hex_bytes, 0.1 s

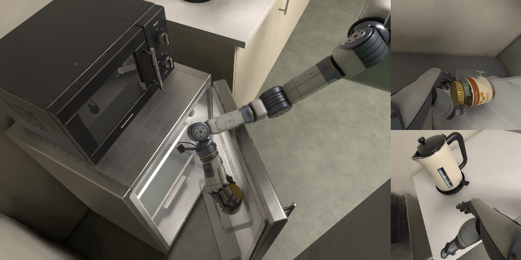R 155 571 1040, -60 63 -50, -30 41 86, 96, tips 15 -12 123, 21 106 124, 4 106 125, -13 107 122, -28 104 102. L 52 854 339, 65 75 -15, 22 0 98, 56, tips 15 -16 124, 21 -88 128, 4 -87 126, -12 -85 122, -27 -87 109. Camera 1608, -6 83 56, 100 7 0

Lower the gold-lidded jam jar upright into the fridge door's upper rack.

8008008008008008000008008008008008008008008008008008008008008008007F97F47F68008008008A87F38E68268007C08007F377381A800800800800800800
